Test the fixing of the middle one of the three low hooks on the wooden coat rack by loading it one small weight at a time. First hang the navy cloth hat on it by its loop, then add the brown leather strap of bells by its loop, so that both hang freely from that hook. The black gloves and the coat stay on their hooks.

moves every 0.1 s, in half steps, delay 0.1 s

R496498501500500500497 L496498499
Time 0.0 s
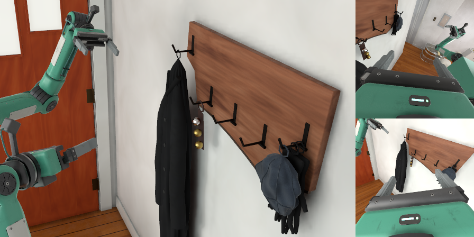C526 R447615453546513588583460462110e442695380 L439610601552529420421482442110e366675650

R509500502500502500500
R530502508502504502493 L496498501
R556506516505508505500
R581510521505512507494
R594512524506514509500
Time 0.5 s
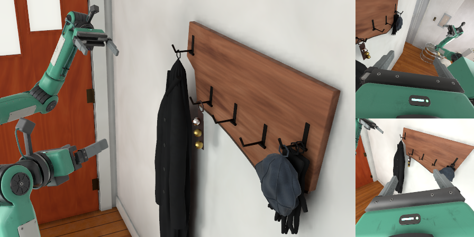C526 R456616456549512586583463458094e442696381 L438609601552529420421482442110e366675650

R599512526508516509493
R598512524508516509500
R596512524507516507493
R598512524505516507500
R598510524505516507494
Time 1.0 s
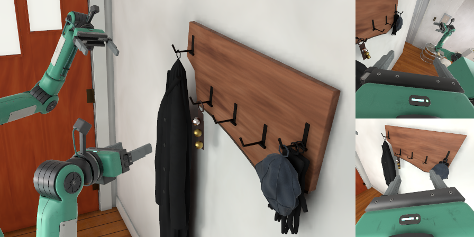C526 R483620462560512579579472445080e441698381 L439610601552529420421482442110e366675650

R598510524508516509500e521488512
R598510524508516509493e529492525
R599512526508516509500e532492528
R599510526507514507495e533492532
R598510524507514507500e537496542
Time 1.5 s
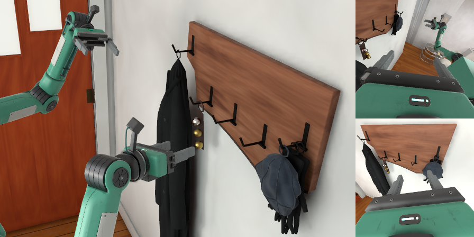C526 R509625469569513571572481433062e446695385 L439610602552529420421482442110e366675651

R598510524507516507500e540498549 L496498499
R596510524508516509500e544500559
R598510524508516509500
R599510526506516509500
R599510526506516509500
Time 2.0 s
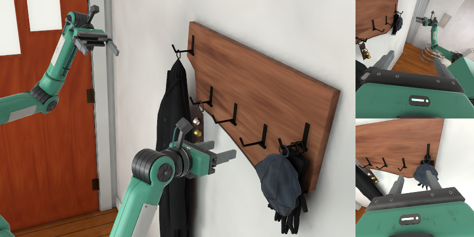C526 R536628475577515562564490424062e456694397 L439610601552529420421482442110e366675651

R597510526507516507500
R595510526507516507500
R580508525507514507500
R557504520505510505500
R529500511
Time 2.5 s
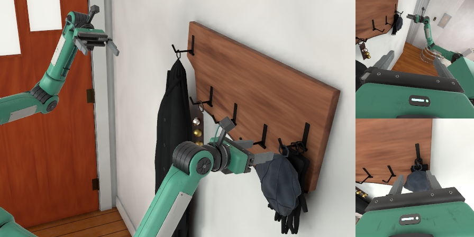C526 R560632482583517553554499416062e465692413 L439610602552529420421482442110e366675651

R509498502
hold
hold
hold
hold
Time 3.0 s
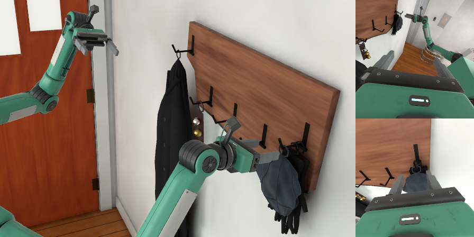C526 R563633483584517552553499415062e467691416 L438609601552529420421482442110e366675651

hold
R496496499
hold
hold
R496496499
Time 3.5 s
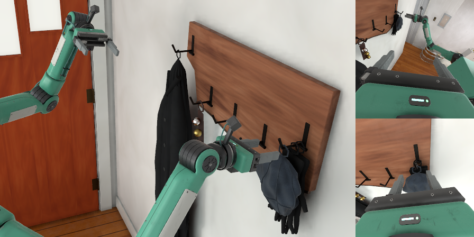C526 R563633483584517552553500415062e467691416 L439610602552529420421482442110e366675651

hold
R500500502500500500493
R518506509
R540512517500500500495
R556516528
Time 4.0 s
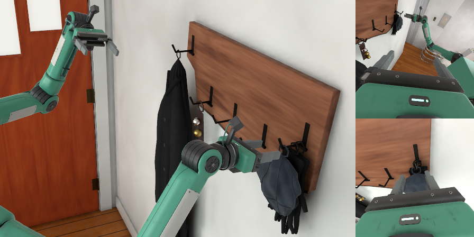C526 R565633484584517552553500415050e467691417 L438609601552529420421482442110e366675651

R559516531
R542508527502500500500
R521502514
R505498503
R497496496500500500500
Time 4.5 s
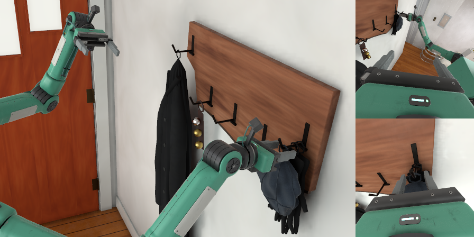C526 R577637491583517552553500415050e471688426 L439610602552529420421482442110e366675651

R495498497500500500492
hold
R498500500500500500492
hold
R498496498500500500492
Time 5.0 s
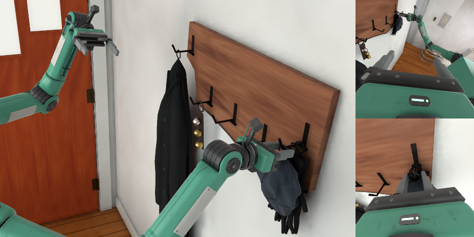C526 R577637490583517552553500415036e471688426 L439610602552529420421482442110e366675651

hold
hold
R496498499500500500492
hold
R496498499500500500492
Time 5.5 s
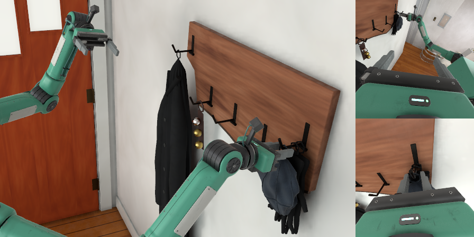C526 R577637490583518552553500415031e471688426 L439610602552529420421482442110e366675651

hold
R496498499500500500492
hold
hold
R496498499500500500492
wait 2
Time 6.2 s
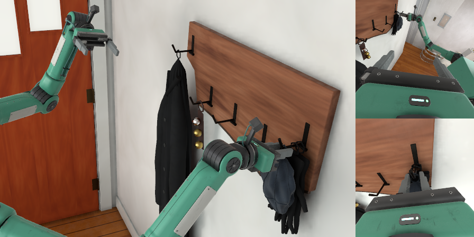C526 R577637490583518552553500415025e471688426 L439610602552529420421482442110e366675651

R496500499500500500492
hold
R496498499498500502500
R496496499491502514492
R495492497485506525500
R495492497485506525500
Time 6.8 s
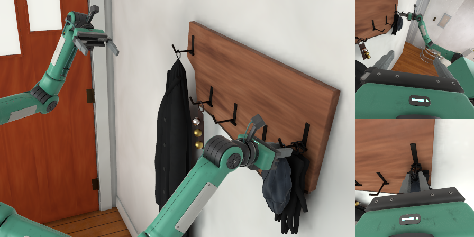C526 R577637490583525550552500415022e471686426 L439610601552529420421482442110e366675651

R493492497488506521500
R494494499489504518492e511466526
R493494497491504516500
R493496497491504516500
R493496495489506516500
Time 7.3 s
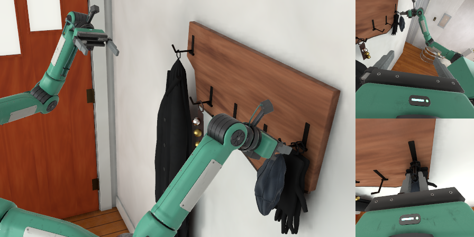C526 R576636490578545543548500412020e475675431 L439610602552529420421482442110e366675651

R493496495489506518500
R491494498492504520500
R487486494490506522500
R482476491488508525500
R478464490491506516500
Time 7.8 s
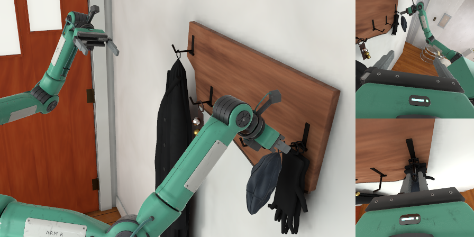C526 R575634489570562534544500410020e477665436 L439610602552529420421482442110e366675651

R476458490
R475452487
R471450489
R464466513
R457488541e503506524
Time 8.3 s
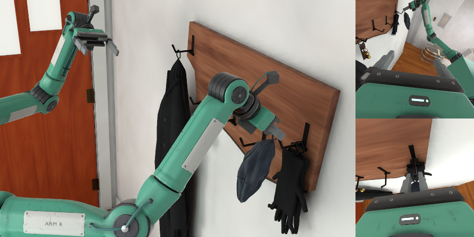C526 R569623487568566531542500409020e477655437 L438610601552529420421482442110e366675651

R450504569e503520534
R445510584e503518534
R444516590e503504526
R448518588
R450520587
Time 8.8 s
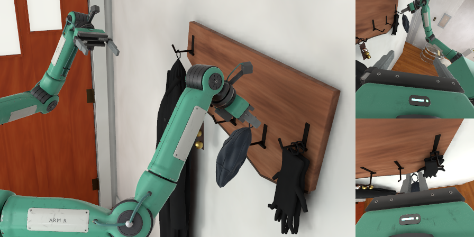C526 R556625506568567531542500409020e477657443 L439610602552529420421482442110e366675651

R450520589e502502540
R452522589499500504500e499490539 Le504502499
R454524588497500507500e499486547
R456524590497498507500e497490560
R456526590497498507500e496484552
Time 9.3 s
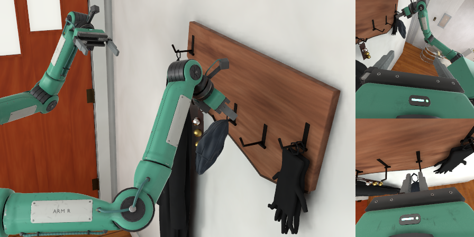C526 R544632530566569530542500409020e477657452 L439610602552529420421482442110e366675651

R458528590497500507500e494480554
R460526587497500507500e491488567
R464532588498500509500e486500576
R470534585498500509500
R480526565497500507500
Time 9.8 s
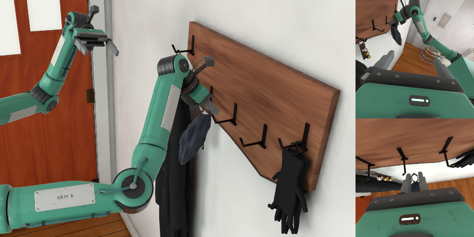C526 R535640554561574528542500409020e475655467 L438609602552529420421482442110e366675651

R487520539497500507500
R494506513
R498500498
hold
hold
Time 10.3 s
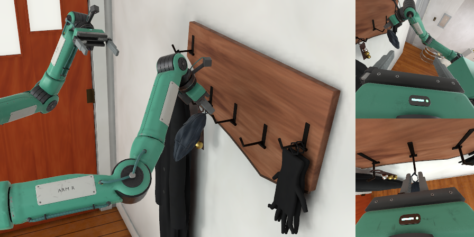C526 R533644562558576527542500409020e473654476 L438610602552529420421482442110e366675651

hold
hold
hold
R499496494
hold
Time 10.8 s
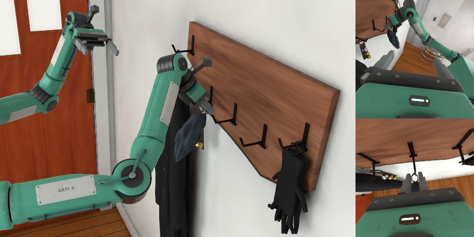C526 R533644563558576527542500409020e473654476 L438610602552529420421482442110e366675651

hold
hold
R500500498
R509510502
R518522507
R522534506
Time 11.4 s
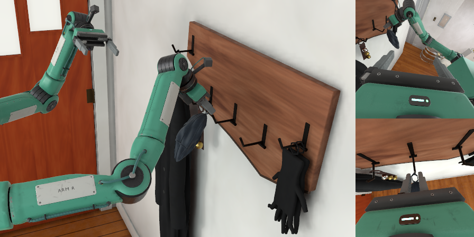C526 R534644563558576527542500409020e473654476 L438610602552529420421482442110e366675651

R522540506500500498500
R519540504506500487500
R519536504512500475500
R519528504515500471500
R519516504515500471500e505534475
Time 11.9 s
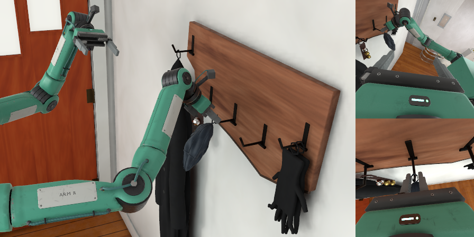C526 R540654565565570529542500409020e474661474 L438610602552529420421482442110e366675651

R520504508513500471500e505512473
R524498510513500471500e505500475
R527496511515498471500e506496478
R527496511515498473500e504494481
R524498508513500473500e503494485
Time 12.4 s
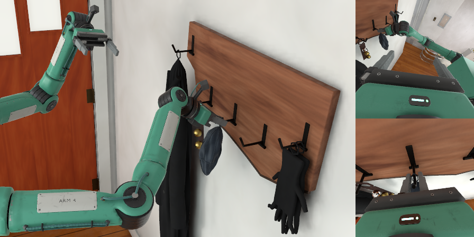C526 R546657568581547537542500409020e476665466 L438610602552529420421482442110e365675651

R521500504513500473500e502504489
R513502502511500473500e502504487
R501502506512498477500e504464481
R500502500509500482500e504418479 Le506502497
R501500494504500491500e502432487
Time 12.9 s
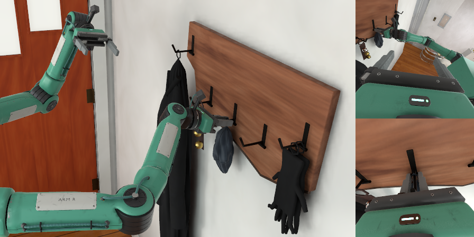C526 R551658571588522541542500409020e477662461 L439610602552529420421482442110e366675651

R500502492
R499502496500500500500
hold
hold
R499500496500500500526
